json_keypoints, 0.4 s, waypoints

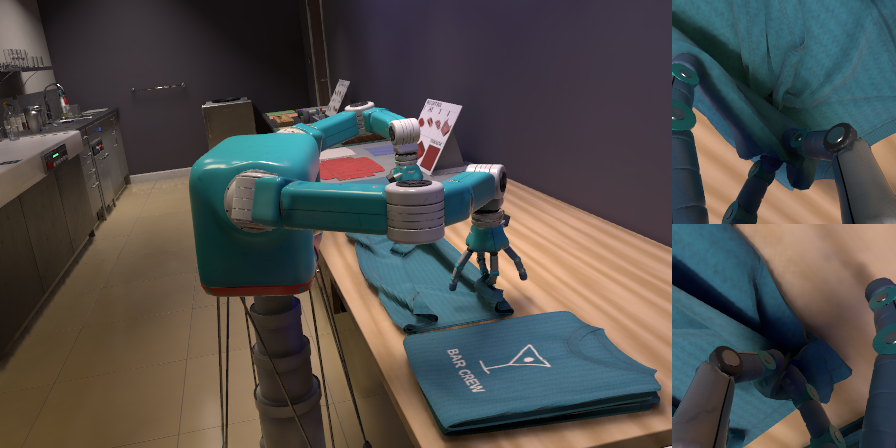R 486 -188 852, 0 1 -100, 16 -99 -1, 0, tips 0 -9 121, 75 0 122, 0 4 118, -75 0 122. L 363 251 898, -1 0 -100, -98 -22 1, 0, tips 0 7 120, 76 0 122, 0 -6 119, -83 0 119. Base. Camera 261 -1361 1357, -6 96 -29, 99 3 -11
{"right": {"points": [486.5, -189.3, 971.9, 484.3, -178.1, 852.0, 487.5, -197.8, 851.8], "thumb": [0.0, -9.2, 120.8], "index": [75.2, 0.0, 121.6], "middle": [0.0, 4.1, 118.1], "ring": [-75.4, 0.0, 121.6]}, "left": {"points": [363.5, 250.6, 1017.8, 352.8, 248.7, 897.9, 372.3, 253.0, 897.7], "thumb": [0.0, 7.5, 120.0], "index": [75.7, 0.0, 121.6], "middle": [0.0, -5.5, 119.3], "ring": [-82.9, 0.0, 118.8]}, "base": [0.0, 0.0, 0.000]}

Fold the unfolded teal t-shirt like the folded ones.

{"right": {"points": [475.1, -191.5, 957.9, 472.8, -180.2, 838.0, 475.9, -200.0, 837.8], "thumb": [0.0, 13.1, 103.7], "index": [74.9, 0.0, 121.8], "middle": [0.0, -23.6, 92.2], "ring": [-75.3, 0.0, 121.6]}, "left": {"points": [337.8, 245.7, 984.4, 326.9, 243.6, 864.5, 346.4, 247.9, 864.3], "thumb": [0.0, -14.3, 103.0], "index": [75.6, 0.0, 121.6], "middle": [0.0, 24.4, 91.3], "ring": [-82.8, 0.0, 118.9]}, "base": [-0.1, 0.0, 0.000]}
